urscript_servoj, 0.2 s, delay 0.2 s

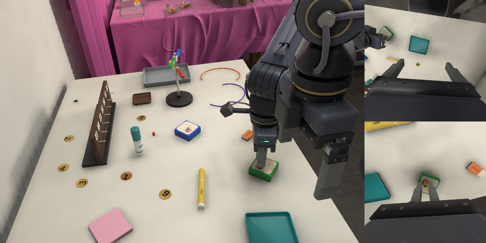R joints 44 38 56 114 -60 63 -119, 411 -235 50, 0 0 -100, -29 -96 0, 17. L joints -40 33 -4 74 -14 85 39, 446 -6 270, 0 0 -100, 0 100 0, 110. Torso joints 424. Base. Camera 644 296 598, -7 -80 -59, -99 14 -8
servoj([0.7705, 0.6684, 0.9729, 1.9852, -1.0486, 1.1078, -2.0736]) # right
rq_move(216) # right
servoj([-0.6917, 0.5741, -0.0725, 1.3001, -0.2440, 1.4815, 0.6746]) # left
rq_move(0) # left
set_torso([0.424])
set_base([0.000, 0.000, 0.0000])

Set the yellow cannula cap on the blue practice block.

servoj([0.6714, 0.5944, 0.8273, 1.9843, -0.9612, 1.0275, -1.2547]) # right
servoj([-0.6919, 0.5741, -0.0724, 1.2971, -0.2438, 1.4849, 0.6743]) # left
set_torso([0.423])
set_base([0.000, 0.000, -0.0001])
